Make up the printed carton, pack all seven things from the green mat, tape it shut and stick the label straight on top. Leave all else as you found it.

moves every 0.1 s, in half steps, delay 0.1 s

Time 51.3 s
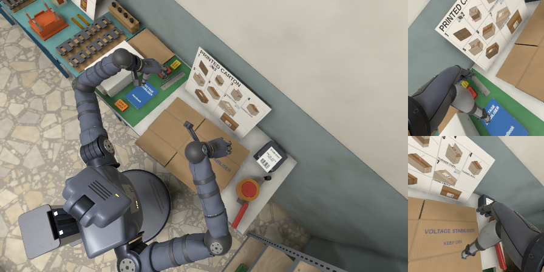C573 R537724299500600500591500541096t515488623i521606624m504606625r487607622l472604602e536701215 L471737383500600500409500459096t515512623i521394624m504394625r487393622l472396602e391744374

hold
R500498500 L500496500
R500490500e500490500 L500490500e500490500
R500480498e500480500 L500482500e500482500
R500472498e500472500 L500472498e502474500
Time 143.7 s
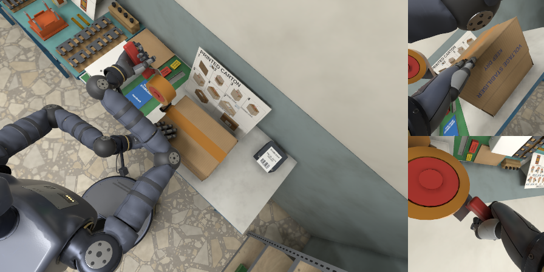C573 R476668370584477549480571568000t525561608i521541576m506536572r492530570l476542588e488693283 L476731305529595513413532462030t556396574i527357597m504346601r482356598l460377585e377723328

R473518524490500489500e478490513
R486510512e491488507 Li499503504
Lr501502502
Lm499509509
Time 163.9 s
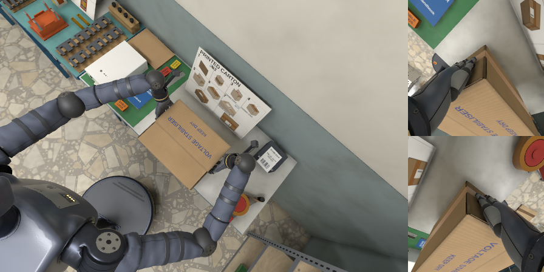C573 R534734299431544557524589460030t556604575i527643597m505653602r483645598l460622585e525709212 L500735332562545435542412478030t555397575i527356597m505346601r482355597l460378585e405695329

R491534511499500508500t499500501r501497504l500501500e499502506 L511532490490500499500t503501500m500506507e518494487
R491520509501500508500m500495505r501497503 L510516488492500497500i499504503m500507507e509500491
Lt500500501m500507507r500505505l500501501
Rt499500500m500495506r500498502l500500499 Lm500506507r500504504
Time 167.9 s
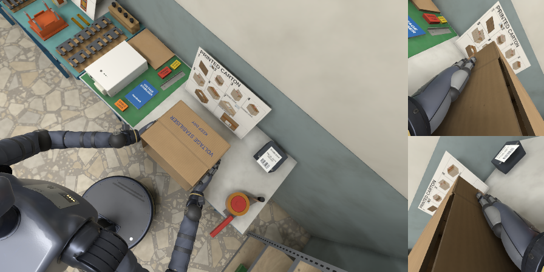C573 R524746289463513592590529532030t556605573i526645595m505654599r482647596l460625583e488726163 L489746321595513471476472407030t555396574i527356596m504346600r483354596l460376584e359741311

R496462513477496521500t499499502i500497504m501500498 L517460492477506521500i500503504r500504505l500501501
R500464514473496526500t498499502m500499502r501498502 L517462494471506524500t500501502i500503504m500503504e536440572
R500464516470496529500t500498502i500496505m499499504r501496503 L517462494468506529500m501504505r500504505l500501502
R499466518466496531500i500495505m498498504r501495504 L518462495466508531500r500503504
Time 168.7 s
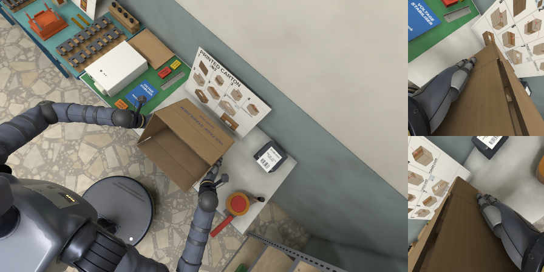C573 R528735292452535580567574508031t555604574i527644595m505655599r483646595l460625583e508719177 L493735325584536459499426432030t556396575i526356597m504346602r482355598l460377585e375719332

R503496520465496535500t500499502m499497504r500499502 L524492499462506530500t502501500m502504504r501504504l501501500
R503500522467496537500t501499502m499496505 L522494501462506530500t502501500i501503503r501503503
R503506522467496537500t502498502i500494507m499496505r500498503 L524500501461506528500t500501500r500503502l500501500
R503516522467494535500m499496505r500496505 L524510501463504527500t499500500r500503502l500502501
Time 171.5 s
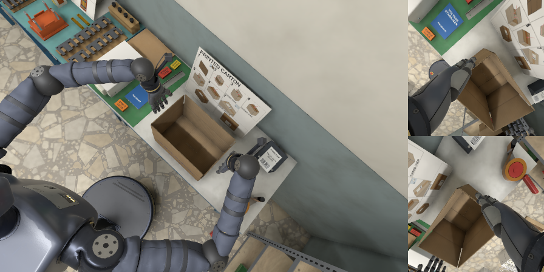C573 R535703296442553562544584470030t556604574i526643597m505653602r482645598l460625583e531694205 L497703333566552446533415458030t555396574i527357597m504346602r482355597l461379588e394673340

R453462539501500482500e507478533 L542462454518500499500e540454472
R450490543500500484500 L548490451514498502500e544454466
R460514534501502490500 L537512460510498503500e532462471
R475530520499502494500 L521530477508498501500e516484486
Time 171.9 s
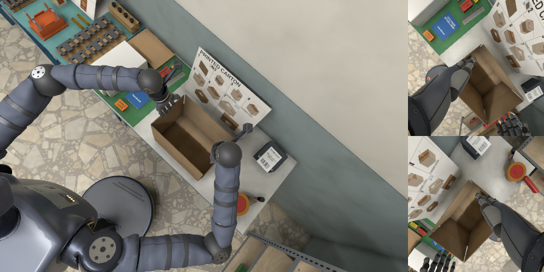C573 R525697305450560563555578470030t556604574i526643597m505653602r482645598l460625583e532689213 L506697322566560455534422447030t555396574i527357597m504346602r482355597l461380588e404660333

R491542505 L505542493e504506499
R505546493 L489548508
R522540481 L477538521
R532528471 L468526531
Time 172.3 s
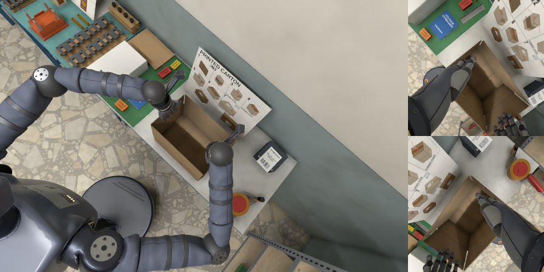C573 R525705304451560563556577470030t556604574i526643597m505653602r482645598l460625583e532692211 L506705323567560456534423446030t555396574i527357597m504346602r482355597l461380588e403662334

R535520465 L462522534
R537518462 L460520534
R537522464m499502498 L461522536
R534518469m499504496 L466518533m499498497
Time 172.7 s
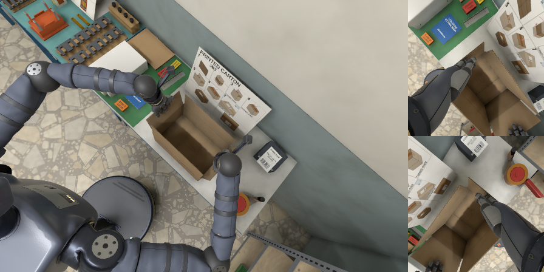C573 R533710297451560563556577470028t556604574i526643597m506650606r482644599l460625583e531690201 L498710329567560456533423446028t555396574i527357597m505350606r483356599l461379588e396666340

R524496481m498505495r500501498 L479496523r500500499
R513466490m498505495r500502497 L490466512m498495495
R500436500m499507491r500503497 L500436500m499494494r500498497e505458493
R489422508m499508489e509486535 L507422493m500494493r500498498
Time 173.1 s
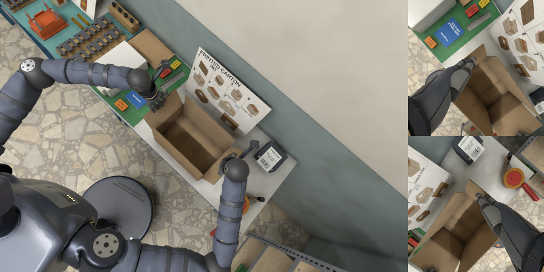C573 R537707294451560563556577470028t556604574i526643597m504650607r482644598l460625583e531688197 L494706333567560456534423446027t555396574i527357597m504351607r483356598l461379588e391666342

R489432508m500507491r500501499e507486535 L511432490m500494493
R491454507m500502498r500499501 L509454493
R495480505m501498504 L505478495m500500501
R498494502m501496505
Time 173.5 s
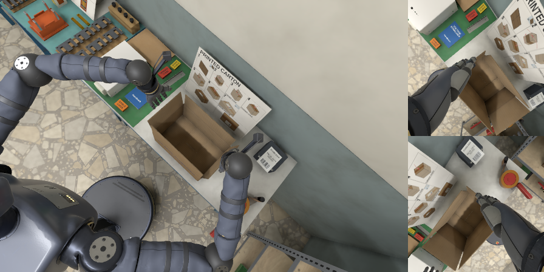C573 R534694295451560563556577470031t556604574i526643597m504657598r482645597l460625583e532686204 L496694332567560456534423446031t555396574i527357597m504344599r482355597l460379588e393657340

Lm501502502
Lm500500499
Lm500500499
Lm500501500
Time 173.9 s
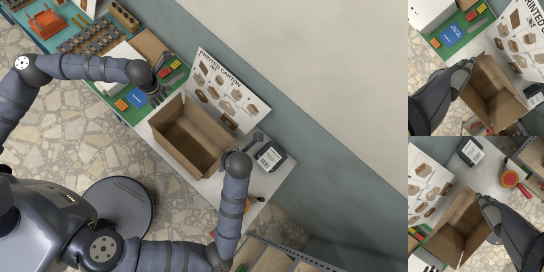C573 R534694296451560563556577470030t556604574i526643597m504653602r482645597l460625583e533686205 L496694331567560456534423446030t555396574i527357597m504346601r482355597l460379588e394657339

Lm500501501
L500500498l500501501
Ll500498497
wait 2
R490500512500492500500 L498500500511510490500
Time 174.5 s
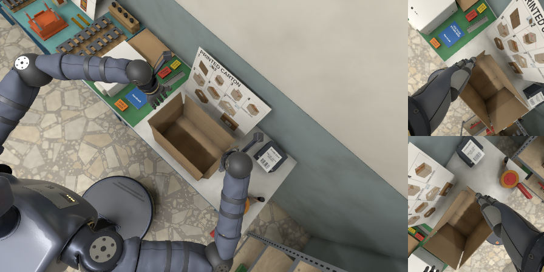C573 R534694296451560563556577470030t556604574i526643597m504653602r482645597l460625583e533686205 L496694331567560456534423446029t555396574i527357597m504347602r482355597l461380589e394657339

R477500525498482498500e503498532 L498500502525522478500
R458500548494470499500e504490556 L493502505542538466500
R441500567492458499500e503480578 L489500506556550456500
R430500577492450499500e500468587 L482500505562554455500
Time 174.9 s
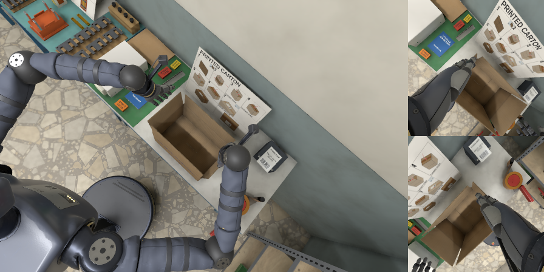C573 R528694302441562552561576478030t556604574i526643597m504653602r482645597l460625583e533684216 L496694331569558456506435424029t555396574i527357597m504347602r483355597l461379588e383659345

R426500579492446499500e495460590 L478500503565554457500
R428500579492446499500e487454595 L474500500567552458500
R428500579492448499500e478454600 L469498498567552462500
R426500579492448499500e464464606 L464500499570550464500
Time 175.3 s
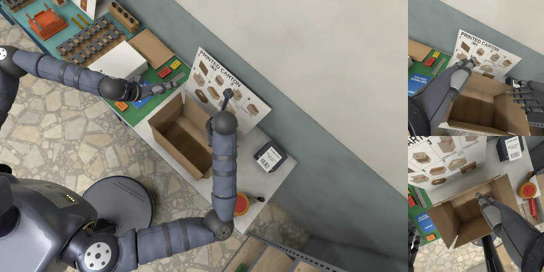C573 R513694317428565524566575496030t556604574i526643597m504653602r482645597l460625583e532677232 L492694332569557456461478410029t555396574i527357597m504347602r483355597l461379588e370663349

R424500579492448499500e453464612 L458500500572548466500
R424502579492448499500e442460607 L452500501574546467500
R424500577492448499500 L445500500576546467500
R426500575492450497500 L439500499578544467500
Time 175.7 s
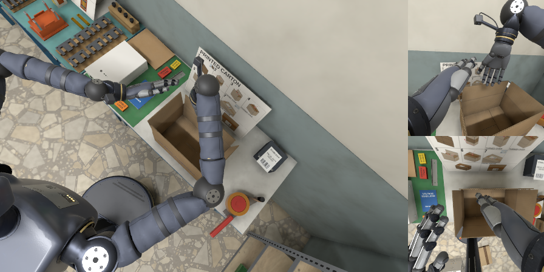C573 R497695333425565489563575518030t556604574i526643597m504653602r482645597l460625583e522668256 L483694332569562464433537436029t555396574i527357597m504347602r483355597l461379588e355671351

R431502570494454499500e401466601 L433502499580540466500
R447502552496466499500e417466570 L427502500580538468500
R468500531498478498500 L425502500580536468500l500501501
R488500512 L423502499582536468500l499498497
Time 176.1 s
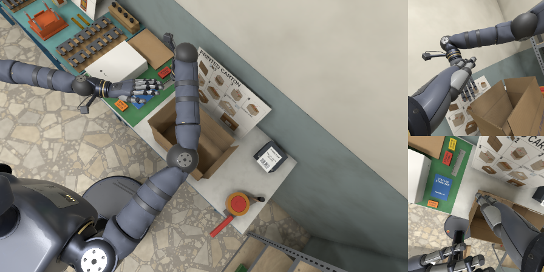C573 R483695347434565461555576533030t556604574i526643597m504653602r482645597l460625583e502661278 L468694333576562480436576495029t555396574i527357597m504347602r483355597l461379588e338681349

R500500502500498500500 L421506501583536470500
R504500497 L424504505583538474500
L426504508584540478500
L435502511583542486500
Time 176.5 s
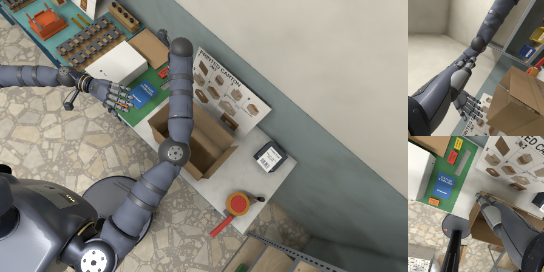C573 R481695348436564458554576536030t556604574i526643597m504653602r482645597l460625583e497660280 L451695333585552495461570559029t555396574i527357597m504347602r483355597l461380588e324687344

L445498512582544496500
L461496510582542509500
L473494506583540517500
L482492503584540522500
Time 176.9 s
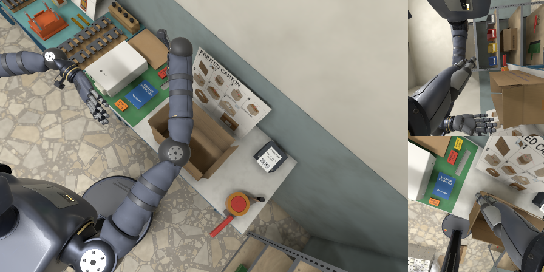C573 R481695348436565458554576535030t556604574i526643597m504653602r482645597l460625583e498660280 L438696336586552499494511599029t555396574i527357597m504347602r483355597l460379588e322676344

L488494500585536528500
L494496499583532533500e548420513
L495496497584530535500
L497494494584528535500
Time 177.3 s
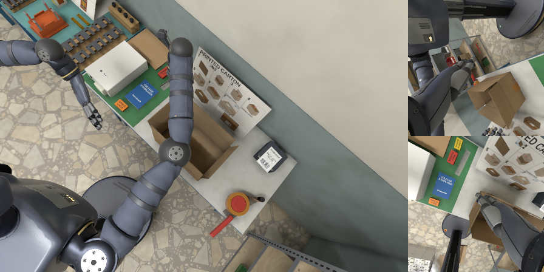C573 R481695348436564458554576535030t556604574i526643597m504653602r482645597l460625583e498660280 L435695336576563512521458588029t555396574i527357597m504347602r483355597l460379588e329664347

L501496494581526533500
L501498494566520527500
L501498496545512520500
L500500498524506511500
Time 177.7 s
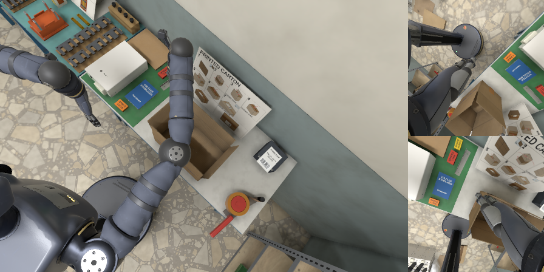C573 R481695348436564458554576536030t556604574i526643597m504653602r482645597l460625583e497660280 L434695336565565540551424541029t555396574i527357597m504347602r483355597l460379588e345647347

Ll500501501
L498500500l500498497
hold
hold
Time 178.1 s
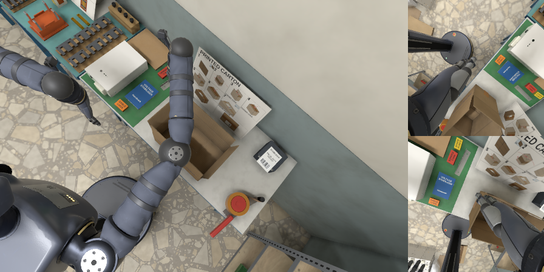C573 R481695348436564458554576535030t556604574i526643597m504653602r482645597l460625583e497660280 L434695336563564543554423535029t555396574i527357597m504347602r483355597l461381589e346646347

hold
R502498500 L502500498
R502498500
hold
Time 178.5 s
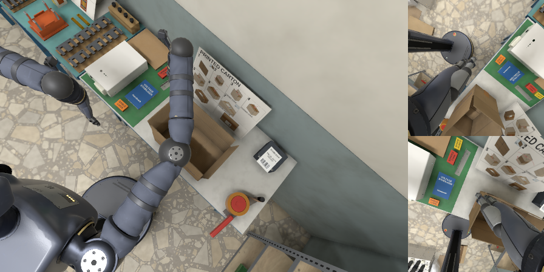C573 R481695348436564458554576535030t556604574i526643597m504653602r482645597l460625583e497660280 L434695336563564543554424536029t555396574i527357597m504347602r483355597l461379588e346646347

hold
Lt504502501l500501500
Lt524521509i498503503m500503502r500501501
Lt530553525i496508506m500507504r502504503l502499499
Lt508585537i495511508m500517506r503506504l504496496
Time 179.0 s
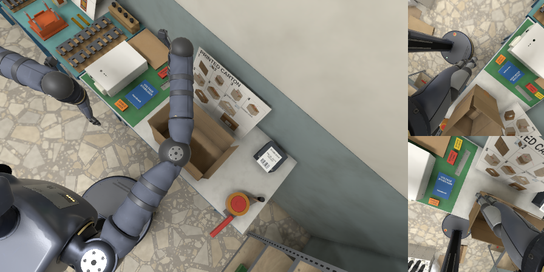C573 R481695348436564458554576535030t556604574i526643597m504653602r482645597l460625583e497660280 L434695336563564543554424536033t563401577i526358598m504348602r483355597l461382591e346646347

Lt465600532i496509507m500517504r504511505l507495495
Lt435588510i498505504m500510501r503507503l506495494
Lt445554494m500505499l504496496
Lt469526489i500501500m500503500r501503501
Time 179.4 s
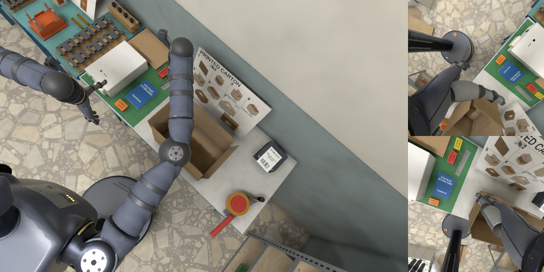C573 R481695348436564458554576535030t556604574i526643597m504653602r482645597l460625583e497660280 L434695336563564543554424536096t535520616i521369607m504367608r487366604l468377586e346646347

Lt489510493
Rt503499500 Lt498504496l501499499
Rt522482508i499497503m500498502r500499501 Lt499501497
Rt529450524i497494505m500492505r502496503l502500501
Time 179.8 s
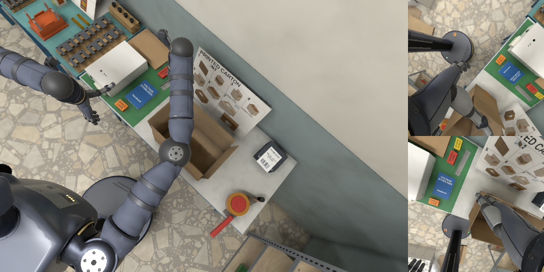C573 R481695348436564458554576535031t558603575i526643597m504653602r482645597l460625583e497660280 L434695336563564543554424536096t516536607i521370607m504369608r488369605l469375583e346646347

Rt511418537i496491507m500486505r503494504l505499501
Rt470400532i496490506m500482503r504489505l507500500
Rt437410511m499489500r503493503l507501499
Rt445445497i499496502l505500500
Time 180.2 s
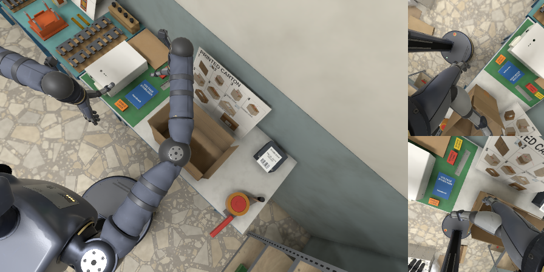C573 R481695348436564458554576535096t574523613i522633605m505637608r485637602l465624584e497660280 L434695336563564543554424536096t515536606i521370607m504370608r488369605l469375583e346646347

Rt467472489m500497500r501497501l502500500
Rt487489492
Rl501501499
hold
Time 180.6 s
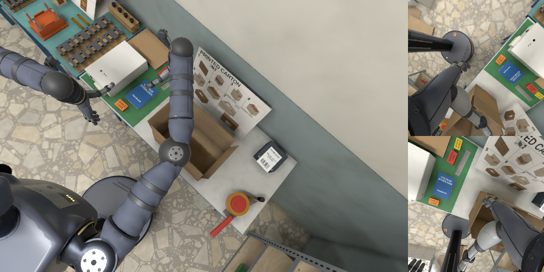C573 R481695348436564458554576536096t516465608i521630607m504630608r487631605l469625584e497660280 L434695336563564543554424536096t515536606i521370607m504370608r488369605l469375583e346646347

B499500503
B497500512
B493500526
Le498494498 B488500541
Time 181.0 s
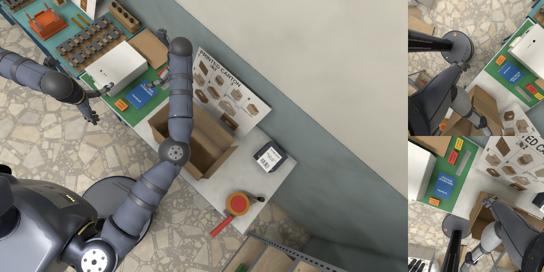C573 R480695349437564457553577536096t515464606i521630607m504630608r487631605l469625583e496660281 L433695336563565543553424536096t515536606i521370607m504370608r488369605l469375583e344646346

R492498499 L492498499 B485499554
B483499563
R492498499 B481499568
B480499570
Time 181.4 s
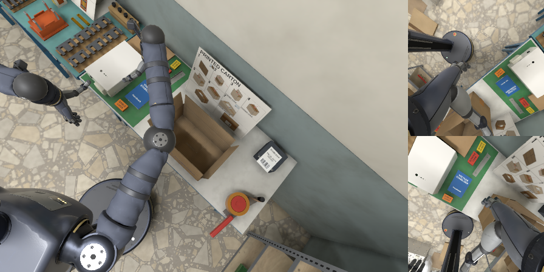C573 R457695355444564448547576544096t515464606i521630607m504630608r487631605l469625583e484660291 L412695335555564553547424544096t515536606i521370607m504370608r488369605l469375583e323645331

L502500498 B480499571
B481499568
B483499561
B485499552
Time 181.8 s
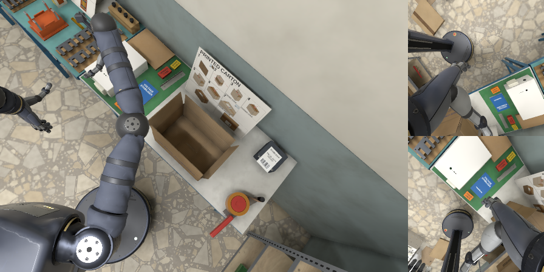C573 R420695357458564436535576554096t515464606i521630607m504630608r487631605l469625583e459660302 L381695327542564564535423554096t515536606i521370607m504370608r488369605l469375583e294645299

R504500501 B489499540
L506500501 B493500526
R508502503 B497500511
L507500505 B504500506
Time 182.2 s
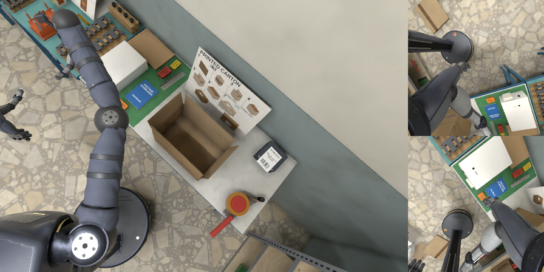C573 R404694355465565432530576557096t515464606i521630607m504630608r487631605l469625583e451660304 L369695321535564568529423557096t515536606i521370607m504370608r488369605l469375583e287645287

B516500511
R501502504 L501502504 B530500520
B541501529
L494506513 B549501536
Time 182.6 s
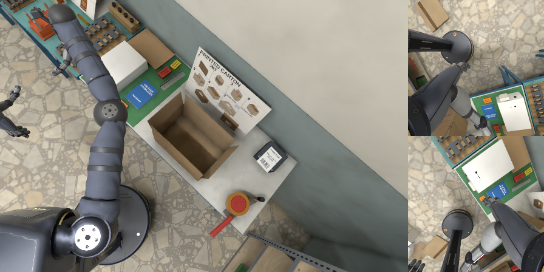C573 R400694361467565431527576559096t515464606i521630607m504630608r487631605l469625583e449660313 L366694326532564570528423558096t515536606i521370607m504370608r488369605l469375583e284645291

R493504507 B555502539
B557502541
B555502540
B550502535
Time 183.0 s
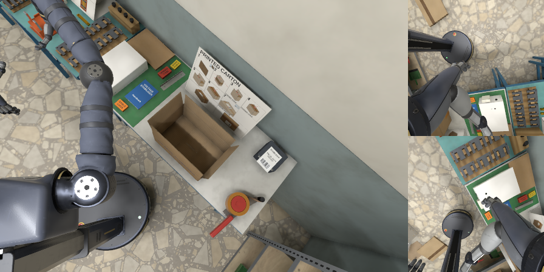C573 R379695386476564427520577561096t515464606i521630607m504630608r487631605l469625583e434660343 L350695347524565573520424561096t515536606i521370607m504370608r488369605l469375583e274645301

B542501529
R501498496 B532501521
B519500513
R507496493 B508500503
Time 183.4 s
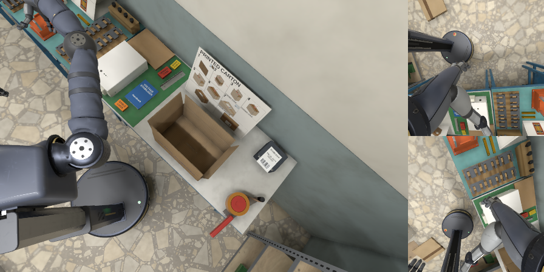C573 R360695405483564425515577563096t515464606i521630607m504630608r487631605l469625583e419660367 L335695364517565574514424563096t515536606i521370607m504370608r488369605l469375583e264645310

B505500490
B511500474
R504500501 L504500501 B519499458
B526499446
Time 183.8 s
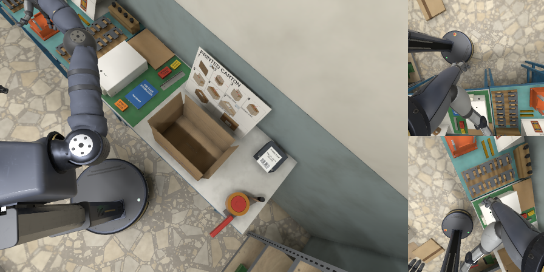C573 R365694406481565426516576563096t515464606i521630607m504630608r487631605l469625583e422660368 L338694365519564575516423562096t515536606i521370607m504370608r488369605l469375583e265645316

R504508516 L504506516 B530498438
R505502505 B533498433
B534498431
L503496493 B532498434
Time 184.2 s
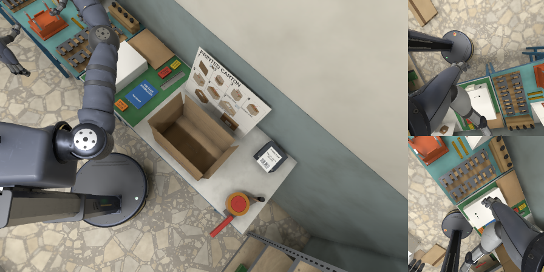C573 R396695423466564432529577557096t515464606i521630607m504630608r487631605l469625583e446660372 L361695389534565568529424558096t515536606i521370607m504370608r488369605l469375583e281645359

B529498439
B524499449
B519499462
R495498497 L495498495 B512500476
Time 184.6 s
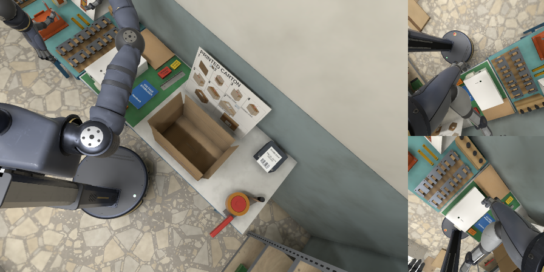C573 R423695430454564439539577551096t515464606i521630607m504630608r487631605l469625583e462660371 L383695403545565561539424552096t515536606i521370607m504370608r488369605l469375583e297645384

R493496495 B504500491
R491496495
L493498495
hold
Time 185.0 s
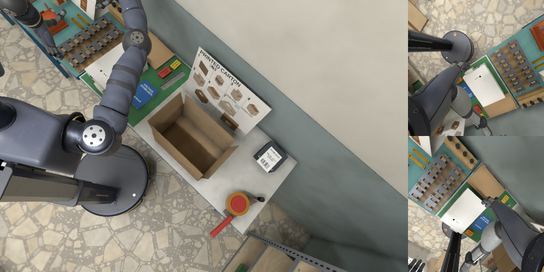C573 R427695430452564440540576550096t515464606i521630607m504630608r487631605l469625583e463660371 L386695404547564560540424551096t515536606i521370607m504370608r488369605l469375583e299645387

hold
hold
hold
hold
